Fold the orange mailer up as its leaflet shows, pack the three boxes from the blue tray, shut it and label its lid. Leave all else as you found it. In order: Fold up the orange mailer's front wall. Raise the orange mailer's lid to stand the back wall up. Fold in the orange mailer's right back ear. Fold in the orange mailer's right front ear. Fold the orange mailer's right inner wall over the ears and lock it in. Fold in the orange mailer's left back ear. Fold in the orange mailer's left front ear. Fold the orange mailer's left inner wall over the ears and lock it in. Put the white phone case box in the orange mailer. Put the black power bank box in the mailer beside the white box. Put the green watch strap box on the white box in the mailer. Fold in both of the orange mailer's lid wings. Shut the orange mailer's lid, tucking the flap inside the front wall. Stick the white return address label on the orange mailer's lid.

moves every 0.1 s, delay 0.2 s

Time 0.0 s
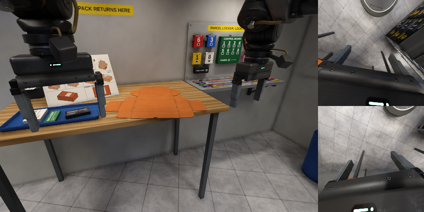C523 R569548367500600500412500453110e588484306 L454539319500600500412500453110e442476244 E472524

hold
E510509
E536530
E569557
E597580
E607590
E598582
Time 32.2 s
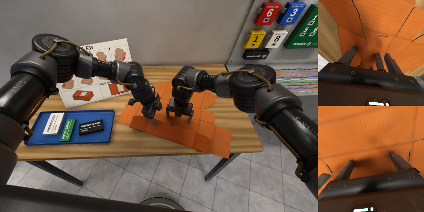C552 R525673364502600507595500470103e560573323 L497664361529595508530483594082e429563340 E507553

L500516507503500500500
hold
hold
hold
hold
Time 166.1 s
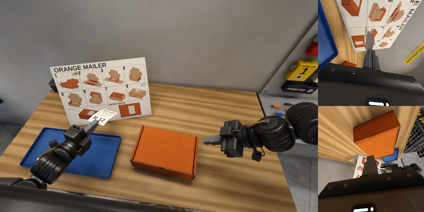C552 R541633311438574524464500407000e643564280 L440635334536524590508403523000e357602262 E507553

L552499484
L552500479500498500500e559555474
L549500476e563550461
L548499474501498500500e566541452
L548498473501497500500e568532449
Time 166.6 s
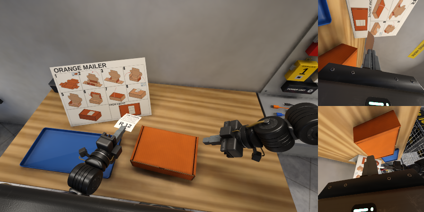C552 R541633311437574524464500407000e643564280 L468636325534523591507403522000e386631252 E507553

L547499473500497500500
L548499473500497500500
L547499474e560506456
L546500475501498500500
L542505477501498500500
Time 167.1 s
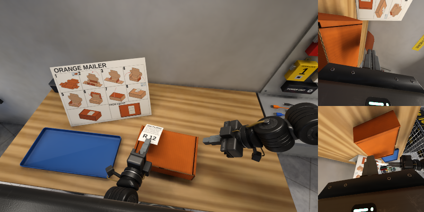C552 R541633311437574524464500407000e642564280 L493635310529523593506403522000e421642227 E507553

L536510480501498499500
L521518488
R496501502 L507523494500500500500
R482507507500498499500e483500523 L498523497
R466513513499495497500e469505541 L497521496498501500500
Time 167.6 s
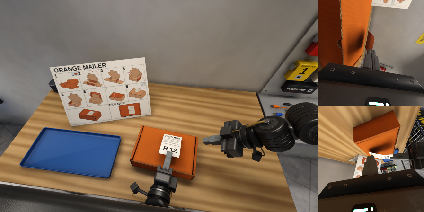C552 R540633311437574524464500407000e642564280 L508642302526521594505402521000e434641218 E507553

R458515517499494497500e460510545 L498518497497500501500
R458516517499494497500e459510541 L499515499496500501500
R459516516499494497500e456508538 L500508499
R461517514500494497500e457508533
R471519510500496498500 L500500499
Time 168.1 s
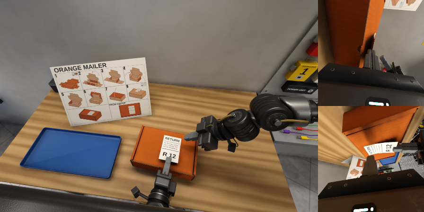C552 R520641319439578516474500403000e622568302 L508650301526526593506403525000e433641218 E507553

R481522506
R492519503
R498514500
R500510500
R500507500
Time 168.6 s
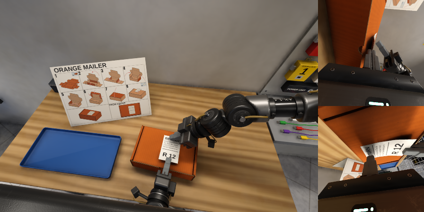C552 R511651323440579514478500402000e611575307 L508650301526526593506403525000e432641218 E507553

R500505500
hold
hold
L500498500
L500497499500500500510
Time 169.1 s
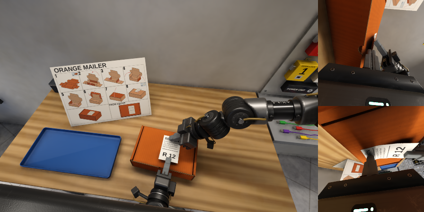C552 R511652323440578514478500403000e611576307 L508650301526526593506403525000e433641218 E507553

L500497499
hold
hold
L499500497
L497498489
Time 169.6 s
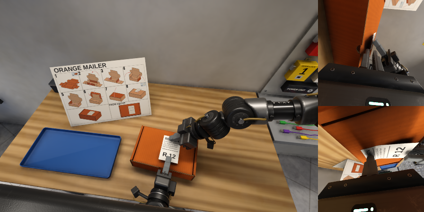C552 R511652323440578514478500403000e612576307 L508649301526526593506403525010e433641218 E507553

L495499480501501500490
L493510472501501499500
L493521471501501499500
L496525486
R500505499 L499526499
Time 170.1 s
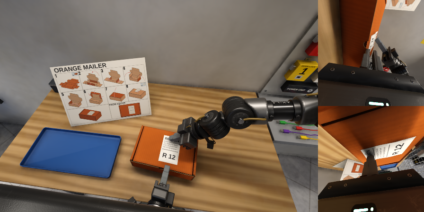C552 R511652322439578514478500402000e612576307 L506653290527522594504402522000e428639212 E507553

R498505491 L501514506
R496505479 Le499502507
R494505471
R492505466
R492505465 L500500502
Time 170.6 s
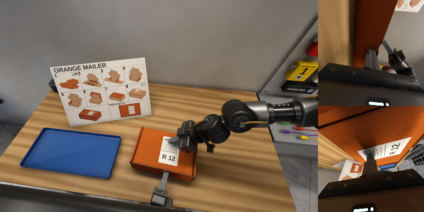C552 R510652317440578516477502403000e611578306 L505659290527524593505403523000e427639212 E507553

R492505468e494510500
R492505470
R493505470 L501500502500501500500
R495504480
R497504489
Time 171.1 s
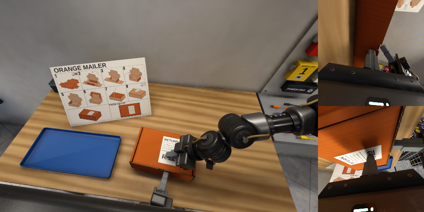C552 R506652303440578516477502403000e609583306 L505659290528524593505403524000e427639213 E507553

hold
hold
R506484498499499500510 L499496495500502499500
R514465499499499500512 L498491489499503499510
R527459503 L497481490498503500500
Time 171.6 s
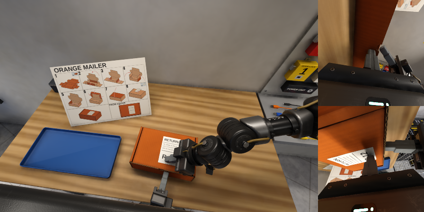C552 R508648300440579514478501402000e609582306 L505658288530524592505403524000e426639212 E507553

R540465502499500500521e539456485 L498471497497501501517
R546469502e545461474 L500467507496500501500
R546471502500500500509e545465468 L501467514495500501510
R546471503e544468461 L499468519496500501500
R541473503 L498472519496500501500
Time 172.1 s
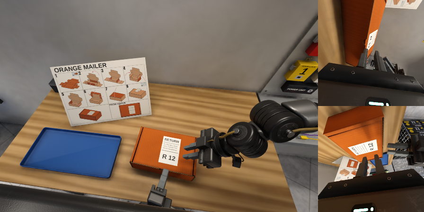C552 R527631301440579514478500403030e629560297 L504644290531530590507405530030e427638210 E507553

R526482502 L498482513
hold
hold
hold
hold
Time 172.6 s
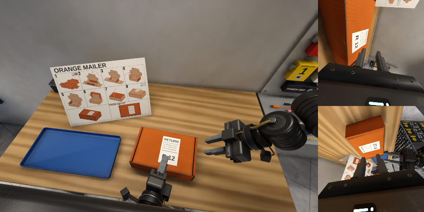C552 R538624302440579514478500402030e640553286 L504636295531534589508406533030e433638210 E507553

hold
hold
hold
hold
hold
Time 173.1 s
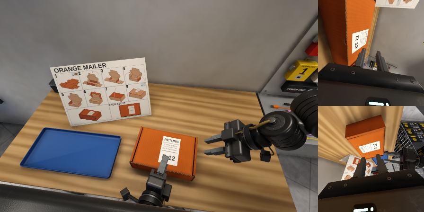C552 R538624302440579514478500402030e640553286 L504636295531534589508406533030e433638210 E507553

hold
hold
hold
hold
hold
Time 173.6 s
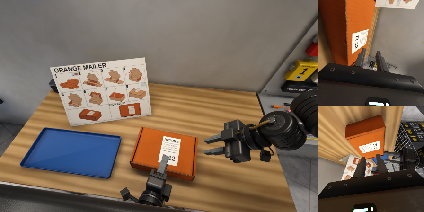C552 R538624302440579514478500402030e640553286 L504636295531534589508406533030e433638210 E507553

hold
hold
hold
hold
hold
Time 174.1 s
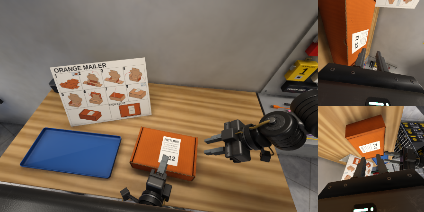C552 R538624302440579514478500402030e640553286 L504636295531534589508406533030e433638210 E507553

done
